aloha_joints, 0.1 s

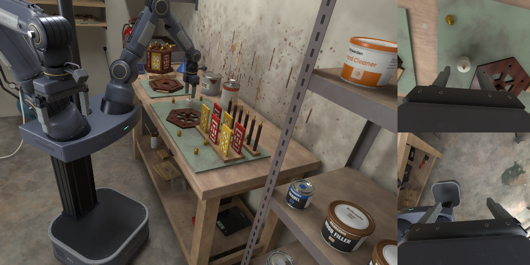R joints 9 -7 3 102 -20 84 -4, 330 -330 1187, 0 0 -100, 0 -100 0, 110. L joints 17 16 -43 109 1 42 -1, 263 515 969, 0 0 -100, 84 -54 0, 64. Torso joints 577. Base. Camera 897 -729 1546, -35 79 -51, 89 45 10
[0.298, 0.281, -0.753, 1.900, 0.015, 0.736, -0.012, 0.58, 0.161, -0.121, 0.061, 1.775, -0.343, 1.459, -0.065, 1.00, 0.577, 0.000, 0.000, 0.000]

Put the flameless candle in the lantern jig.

[0.364, 0.350, -0.716, 1.914, 0.081, 0.658, -0.069, 0.58, 0.161, -0.121, 0.061, 1.775, -0.343, 1.458, -0.065, 1.00, 0.577, 0.000, 0.000, 0.000]
